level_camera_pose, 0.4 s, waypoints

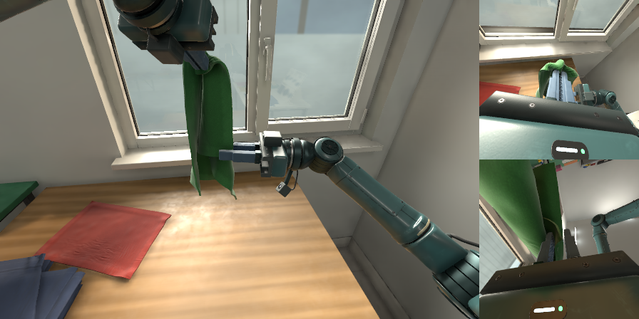R -30 215 383, -100 -4 2, -2 0 -100, 20. L -69 43 394, 21 55 81, 97 -1 -24, 3. Base. Head 0 32. Camera 1369, 0 52 85, 100 0 0
R492554346400496502498500400020 L483511349521555581597499476003 B500500500 E500500

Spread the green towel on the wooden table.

L483511349521555581597499476000
